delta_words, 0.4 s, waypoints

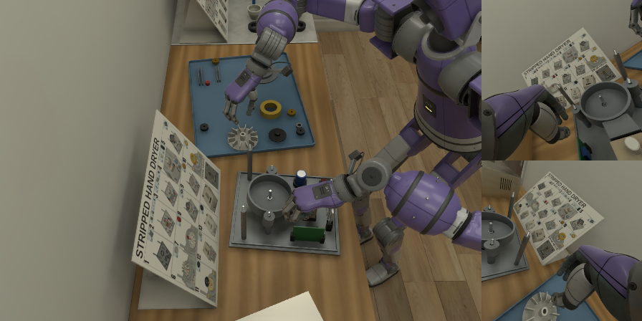R -8 882 886, 0 100 -1, -84 0 -55, 32, tips 16 24 124, 24 72 125, 6 70 125, -10 40 65. L 126 894 552, -26 97 -2, 96 26 11, 12, tips 15 -33 124, 23 -60 125, 6 -60 126, -10 -40 66. Base. Camera 1027, -1 78 63, 100 1 0

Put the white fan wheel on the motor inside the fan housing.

R right 2 down 49 away 30 tipaway 1 cw 3 close 13t500510498i500493499m500493498r500500499 L close 1t500500500i500500501m500501499r500500500 B500500500
